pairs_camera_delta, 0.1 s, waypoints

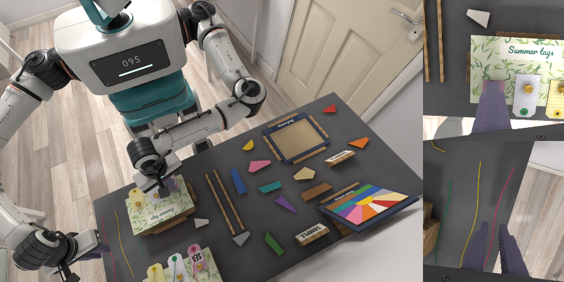R -353 357 686, 9 47 88, -84 50 -18, 19. L -134 153 716, 9 48 87, -80 55 -22, 0. Base. Camera 1598, -9 -47 -88

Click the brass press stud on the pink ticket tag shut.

R: position x=+0 y=+1 z=+0 rotation rx=+0.5 ry=+0.2 rz=+0.8 | L: position x=+2 y=+8 z=+17 rotation rx=+0.7 ry=-0.3 rz=-0.2 | base forward=+0 left=+0 turn_left=+0.0
